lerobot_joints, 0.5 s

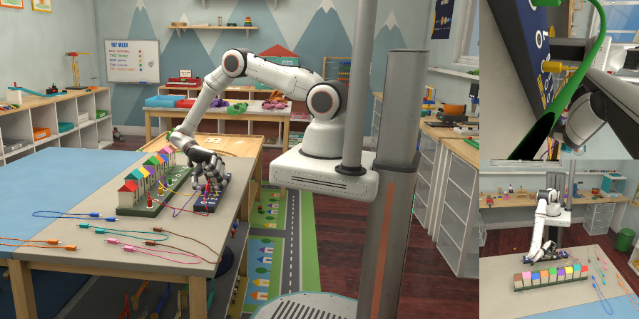R joints 5 67 77 -24 126 86, 459 90 806, -32 75 -57, -94 -32 11, 10, tips 25 44 155, 25 89 157, 9 62 101, -14 57 92, -31 56 82. Torso joints 576. Base. Camera -274 1303 1338, 43 -86 -28, -89 -45 2
{"j1.pos": 5.0, "j2.pos": 67.1, "j3.pos": 77.5, "j4.pos": -24.1, "j5.pos": 125.5, "j6.pos": 86.2, "grip.pos": 7, "thumb_x.pos": 24.6, "thumb_y.pos": 44.4, "thumb_z.pos": 155.0, "index_x.pos": 24.7, "index_y.pos": 88.9, "index_z.pos": 156.8, "middle_x.pos": 9.3, "middle_y.pos": 61.8, "middle_z.pos": 101.3, "ring_x.pos": -14.0, "ring_y.pos": 57.1, "ring_z.pos": 92.4, "little_x.pos": -30.8, "little_y.pos": 55.5, "little_z.pos": 81.7, "t1.pos": 575.8, "forward.pos": 0.0, "left.pos": 0.0, "turn_left.pos": 0.0}

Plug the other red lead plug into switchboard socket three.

{"j1.pos": 4.9, "j2.pos": 66.7, "j3.pos": 77.7, "j4.pos": -24.6, "j5.pos": 126.1, "j6.pos": 85.8, "grip.pos": 3, "thumb_x.pos": 24.6, "thumb_y.pos": 48.5, "thumb_z.pos": 154.8, "index_x.pos": 25.8, "index_y.pos": 84.4, "index_z.pos": 156.9, "middle_x.pos": 9.1, "middle_y.pos": 61.6, "middle_z.pos": 105.6, "ring_x.pos": -14.1, "ring_y.pos": 57.5, "ring_z.pos": 94.2, "little_x.pos": -29.9, "little_y.pos": 55.4, "little_z.pos": 84.5, "t1.pos": 575.8, "forward.pos": -0.1, "left.pos": -0.1, "turn_left.pos": 0.0}
